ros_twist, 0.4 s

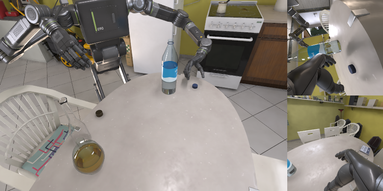R 450 -182 1067, 2 53 -85, 100 -5 -1, 96, tips 15 -12 123, 21 104 125, 4 106 125, -13 106 121, -27 102 103. L 494 375 803, 82 -27 -50, 31 95 -2, 75, tips 15 -4 125, 21 -92 126, 4 -96 126, -13 -96 122, -28 -96 106. Camera 1121 -207 1376, -71 28 -65, 41 91 -7

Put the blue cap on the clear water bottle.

right_twist: {linear: {x: 0.001, y: 0.016, z: -0.007}, angular: {x: 0.03, y: -0.01, z: 0.01}}
right_gripper: {position: 0.096}
right_thumb: {thumb_x: 0.000, thumb_y: 0.000, thumb_z: 0.000}
right_index: {index_x: 0.000, index_y: 0.000, index_z: 0.000}
right_middle: {middle_x: 0.000, middle_y: 0.000, middle_z: 0.000}
right_ring: {ring_x: 0.000, ring_y: 0.000, ring_z: 0.000}
right_little: {little_x: 0.000, little_y: 0.000, little_z: 0.000}
left_twist: {linear: {x: 0.003, y: 0.002, z: -0.003}, angular: {x: 0.23, y: 0.27, z: -0.59}}
left_gripper: {position: 0.053}
left_thumb: {thumb_x: 0.000, thumb_y: -0.017, thumb_z: 0.000}
left_index: {index_x: 0.000, index_y: 0.029, index_z: 0.000}
left_middle: {middle_x: 0.000, middle_y: 0.026, middle_z: 0.000}
left_ring: {ring_x: 0.000, ring_y: 0.026, ring_z: 0.000}
left_little: {little_x: 0.001, little_y: 0.025, little_z: 0.006}
